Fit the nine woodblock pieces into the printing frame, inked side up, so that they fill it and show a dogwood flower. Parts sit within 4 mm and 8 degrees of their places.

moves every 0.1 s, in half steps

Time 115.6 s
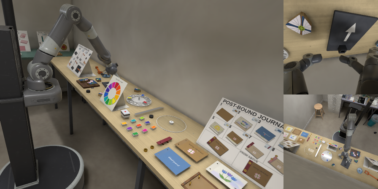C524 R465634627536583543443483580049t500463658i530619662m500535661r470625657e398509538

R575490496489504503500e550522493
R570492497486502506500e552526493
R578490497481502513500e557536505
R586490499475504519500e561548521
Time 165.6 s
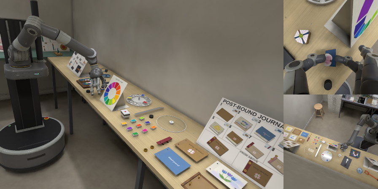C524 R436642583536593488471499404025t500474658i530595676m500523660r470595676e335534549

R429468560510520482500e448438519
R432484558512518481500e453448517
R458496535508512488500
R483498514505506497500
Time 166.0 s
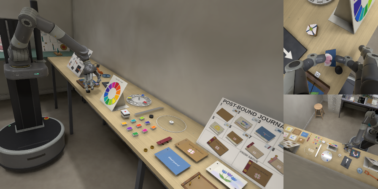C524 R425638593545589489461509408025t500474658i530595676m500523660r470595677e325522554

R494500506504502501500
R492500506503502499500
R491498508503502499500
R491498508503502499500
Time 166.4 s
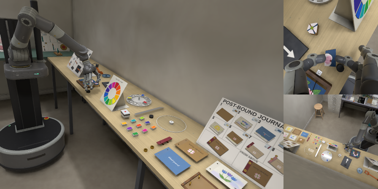C524 R423638594545589490460511409025t500474658i530595676m500523660r470595677e324521554

R491500508503502499500
R491500508503502499500
R488506511e502508488
R481518515499498504500e518548449
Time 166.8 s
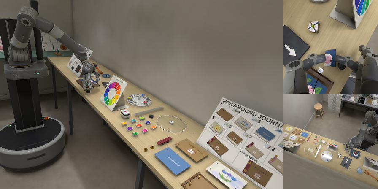C524 R420639597546589491459512410025t500474658i530595676m500523660r470595677e324521553

R480520517e527586412
R491506510502502501500e523606400
R502482501504506493500e511612403
R504476495505508491500e503586430
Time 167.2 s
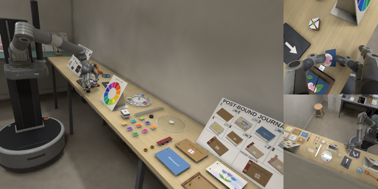C524 R419638598546588492457514411025t500474658i530595676m500523660r470595677e328542533

R499486497504506495500e499542468
R494496506503504499500e501516490
R491500510503504499500e501508496
R486500512503506499500e503504499
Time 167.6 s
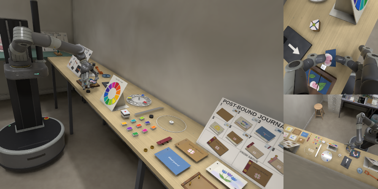C524 R417637599547588492454517413025t500474658i530595676m500523660r470595677e328548529

R468496530506510502500e511530491
R452492546509516505500e528582477
R442492553509522511500e547604490
R435494560505528516500e566600518
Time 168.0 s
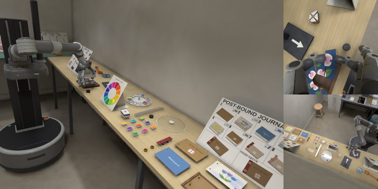C524 R406636609541591492442519421025t500474658i530595676m500523660r470595677e333562526

R433494567498530520500e579582550
R433496567491530522500e584560574
R434500565485528521500e580540588
R436506564485526516500e571530595
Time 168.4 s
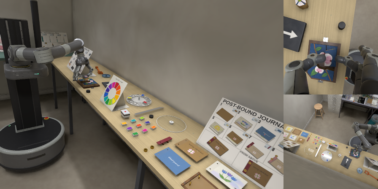C524 R392635623525595479424505435025t500474658i530595676m500523660r470595677e350577539

R448518553484520512500e556530582
R467534534487514507500e537538556
R483538516492508504500e521534534
R492528506
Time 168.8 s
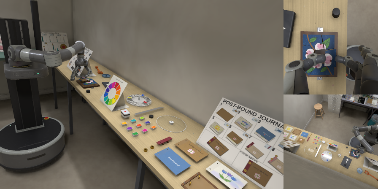C524 R385642629518594470419497442025t500474658i530595676m500523660r470595677e358584552

R497514501
R500506500
hold
hold
R498500499
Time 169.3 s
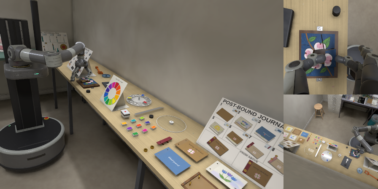C524 R385643629518594470419497442025t500474658i530595676m500523660r470595677e359586553

hold
hold
hold
R500502500501502498500
R499504497501502496500e500516500
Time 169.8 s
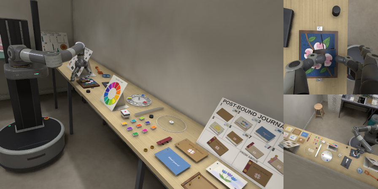C524 R385643629518594470418498442025t500474658i530595676m500523660r470595677e359586552

R499508497501502496500e499522496
R500510500
R500510500
R500510500
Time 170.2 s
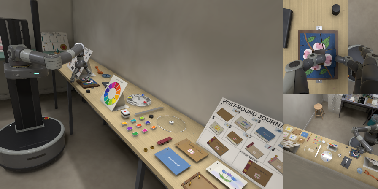C524 R385645629520593470418499443025t500474658i530595676m500523660r470595677e359589552

R500510500
R501510503
R501510503
R502510501
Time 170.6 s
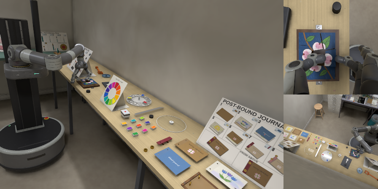C524 R385647629520593470418499443025t500474658i530595676m500523660r470595677e359591552

R500510500e501514498
R498510499
R497508497
R499506497
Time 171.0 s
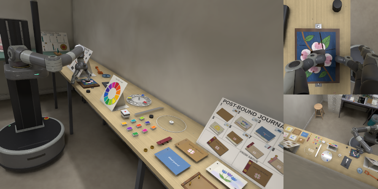C524 R385650629520593470418499443025t500474658i530595676m500522660r470595677e359593552

R498506499
Rt500512493m500483492
hold
hold
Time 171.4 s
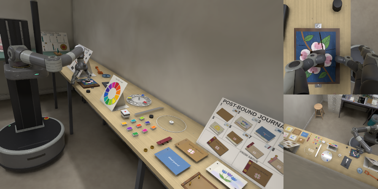C524 R385650629520593470418499443025t500474658i530595676m500522660r470595677e359594552

Rt500507496m500489495
Rt500501499m500498499
Rt500499500m500501500
Rt500497500m500503500
hold
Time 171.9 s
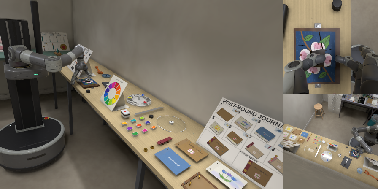C524 R385651629520593470418499443027t500473658i530595676m500523660r470595677e359594552

hold
Rt500499500i500510495r500510495
Rt500501500i500519489r500517491
Ri500520488r500521487
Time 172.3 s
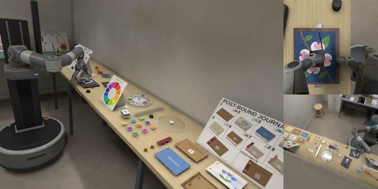C524 R385651629520593470418499443031t500471658i530603672m500525661r470602673e359594552

Ri500519487r500519487
Ri500513490r500513490
Rr500509493
Ri500505496r500505496
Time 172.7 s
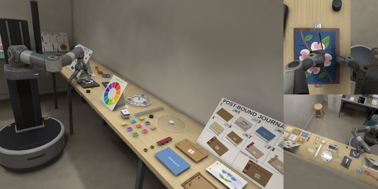C524 R385651629520593470418499443030t500472658i530622659m500525661r470623659e359594552

R500496500t500494500i500503498m500507500r500503497
R500490500t500491500m500510500
R500478500500498500500r500501499
R501466498502494501500r500504496
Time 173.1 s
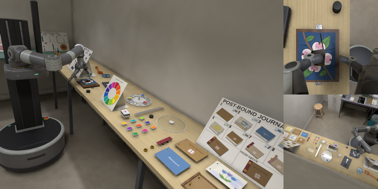C524 R385648629520593470418499443044t500466658i530625657m500533661r470621660e359592552

R510458495504488501500e491468482
R531458489508476500500r500504496e482480465
R545466483513466498500t500499501e473508452
R551476478516460490500r500503497
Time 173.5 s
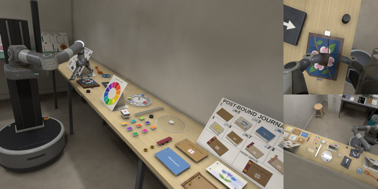C524 R393639627526595482432505427049t500463658i530625657m500535661r470622659e355589545

R550484480514458483500
R548490481510460480500r500503497
R548492481507460477500r500503497
R545492483502462473500
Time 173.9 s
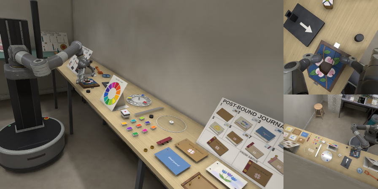C524 R404637623543590499460518410049t500463659i530625657m500535661r470621660e346597533

R543492484498462472500e458512453
R542496486494464471500r500503497e459506458
R543496484490466472500e462492461
R543496484486466472500e468480469
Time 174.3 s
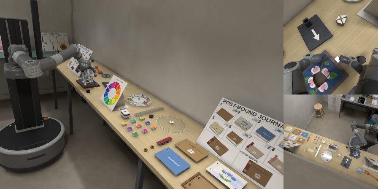C524 R414635619560580508490517402049t500463659i530625657m500535661r470620661e338597524

R545496485480466477500r500503497e476460476
R547494485474466483500e487448488
R548492486471466491500r500503497e498456499
R549494484470468497500r500503497e506458508
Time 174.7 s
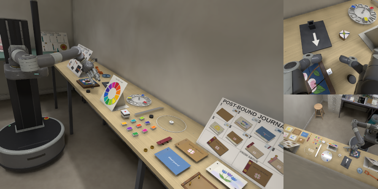C524 R424634616565575509517497401049t500463659i530625657m500535661r470618663e335588521

R549494484468468503500r500503497e515452519
R548494488468468509500r500503497
R548492486469470513500
R548492486471470518500
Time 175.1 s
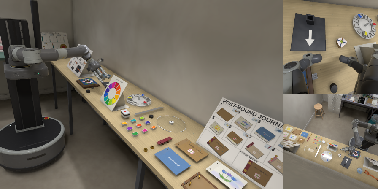C524 R434633613559581505538478410049t500463659i530625657m500535661r470616665e339577527

R548492486474470523500
R548492488475470526500r500506495
R546494487477470526500e537470557
R546494487480470530500e541480565
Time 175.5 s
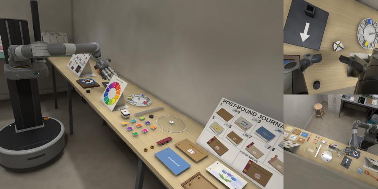C524 R445632610539592500565473429049t500463659i530625657m500535661r470618663e347568538

R547496485484472531500r500505496
R545496489489472530500r500505496
R543498488491474529500r500505496
R539502489495478524500r500505496
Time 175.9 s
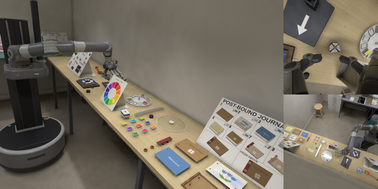C524 R453632607519598499582484445049t500463659i530625657m500535661r470622660e356565556

R536506490496480520500
R533508487497482518500
R528516490497482516500
R521524494498484512500r500502498
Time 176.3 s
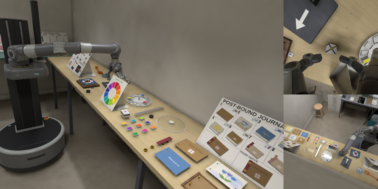C524 R460635605503600500591497459049t500463659i530625657m500535661r470623659e364569574

R512526495498490506500
R505520497499496502500
R501510498
R500504500
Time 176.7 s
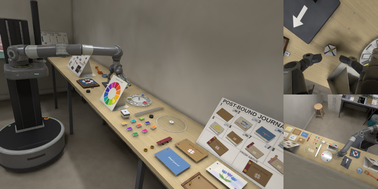C524 R461638605501600500592499462049t500463659i530625657m500535661r470623659e366573580

hold
hold
hold
R500508500t500499501m500502503
R500516500
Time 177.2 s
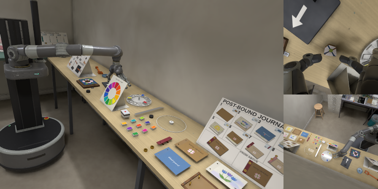C524 R461640605501600500592499462050t500462659i530625657m500536662r470623659e366573579

R500526500
R500534500
R500538500
R500538500
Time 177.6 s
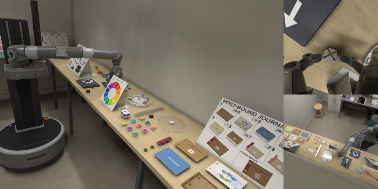C524 R462647605501600500592499462052t500462660i530625657m500537664r470623659e366576578

R500530500e499520489
R500522500
R500516500
R500510500
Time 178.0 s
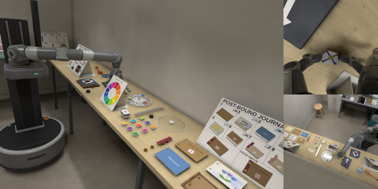C524 R462652605501600500592499462052t500462660i530625657m500537664r470623659e366580577

hold
hold
hold
Rt500505498m500495496r500502498
Rt500513498m500488496
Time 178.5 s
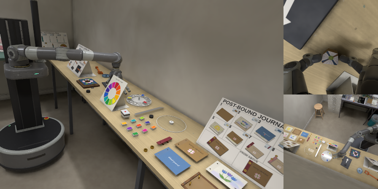C524 R462652605501600500592499462048t500463660i530625657m500535662r470622659e366580577

Rt500512498m500488497
Rm500490499
Rt500496500m500495498
R500502500t500500498i500496503m500488494r500499500
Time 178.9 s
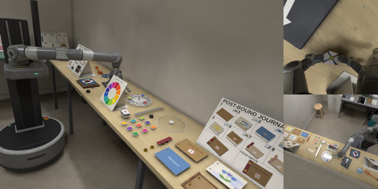C524 R462652605501600500592499462040t500468660i530625657m500531662r470622660e366580577

Rt500505497i500493506m500482491r500496503
Rt500509496i500493506m500483492r500493506
Rt500511495i500492506r500494505
Ri500492506r500495503
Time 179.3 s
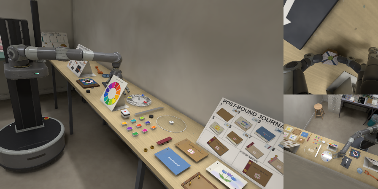C524 R462652605501600500592499462041t500465659i530617663m500529660r470614666e366580577

Ri500492506r500495503
Ri500492505r500497502
Ri500492505
Ri500493504
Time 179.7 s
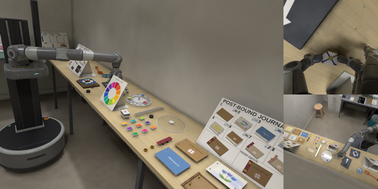C524 R462652605501600500592499462041t500465659i530606671m500529660r470605672e366580577

Ri500492504
hold
Rt500511494i500494503
Ri500494503m500484494r500502498
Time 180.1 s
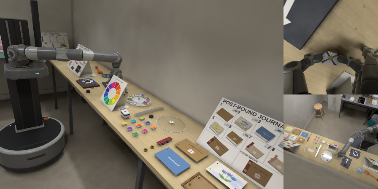C524 R462652605501600500592499462041t500465659i530599674m500529660r470606672e366580577

hold
hold
Ri500511494m500483493
Rt500510495i500511494r500504497
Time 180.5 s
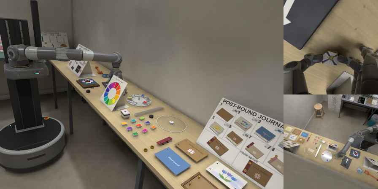C524 R462652605501600500592499462041t500465659i530600674m500529660r470602674e366580577

Ri500510494
Ri500510494r500504497
Ri500510493r500504497
Ri500510493
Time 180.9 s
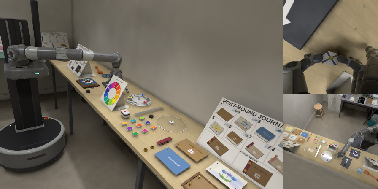C524 R462652605501600500592499462041t500465659i530611668m500529660r470600675e366580577

Ri500510493r500504498
Ri500509493
hold
hold
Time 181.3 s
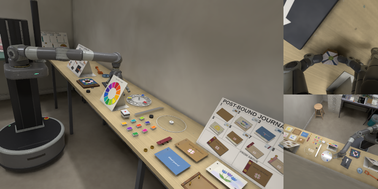C524 R462652605501600500592499462041t500465659i530622659m500529660r470602674e366580577

R500492500
R500482500
R498468499
R496458501499502497500
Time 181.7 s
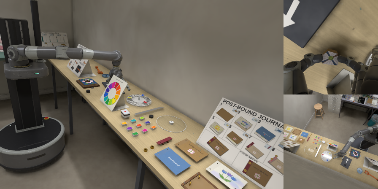C524 R462647605501600499592499462041t500465659i530622658m500529660r470602674e366578577

R484464505500504494500
R471472512502504488500
R464476514502506486500e472478420
R464476516504506487500e473482431
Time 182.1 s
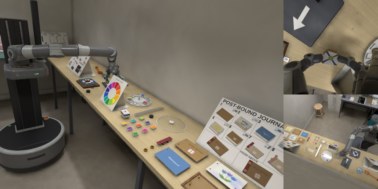C524 R456641608510599500590490458041t500465659i530623658m500529660r470602674e362571564

R459484519505508485500e468484429
R450490520504510480500e464488426
R445492523507510479500
R437492529508510480500
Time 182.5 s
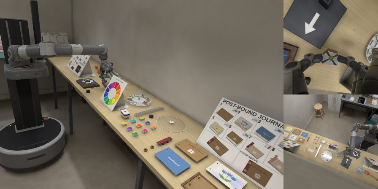C524 R445639613526597502584478451041t500465659i530623658m500529660r470602674e354568549

R425492533511512478500e458500433
R413492538512516481500e461504442
R405492544514520490500e471502459
R404492548511520504500e484492483
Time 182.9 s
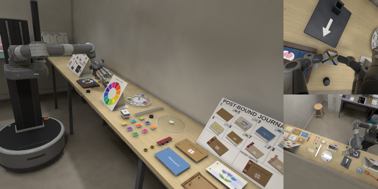C524 R426637622538592506574473438041t500465659i530623658m500529660r470602674e345568536

R406492546509520518500e501490504
R413492544504518528500e514486523
R420494542499516537500e523480541
R424498541494516538500e527482548
